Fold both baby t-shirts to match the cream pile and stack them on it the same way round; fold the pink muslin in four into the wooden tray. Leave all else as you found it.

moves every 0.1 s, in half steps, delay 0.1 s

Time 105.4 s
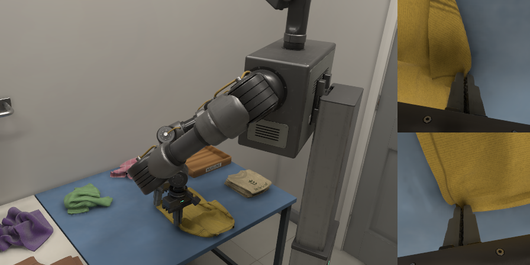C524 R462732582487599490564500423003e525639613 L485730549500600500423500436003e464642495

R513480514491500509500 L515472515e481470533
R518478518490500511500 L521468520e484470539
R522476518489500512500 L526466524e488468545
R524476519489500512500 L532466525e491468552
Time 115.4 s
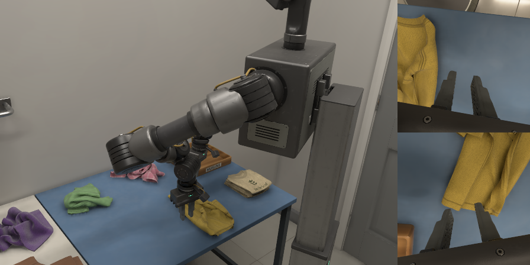C524 R500716609487599490457485411035e557642653 L492714535501599510415506448024e450624485

R510496503503522490500e474480502 L476498463502506501500
R508498502504518493500e478486500 L481498468504504502500
R506498501504514493500e480488499 L484498474
R506498501503512495500 L489498478503502499500
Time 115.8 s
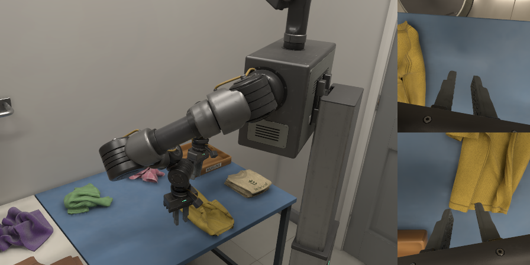C524 R501715610492599494445490417035e552638653 L487713528501599512413507450024e449622475

hold
R502500501501502498500 L498500495
hold
hold
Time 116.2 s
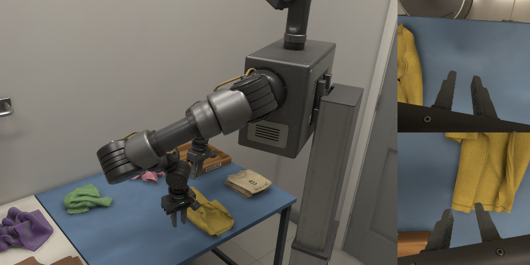C524 R502715610493600495442492419035e551638653 L487713526501599513413507451024e449621472

hold
R496506498501504498497e490492502 L500500500
R494512499502508496500e481488497
R488518501503510495500e478490491
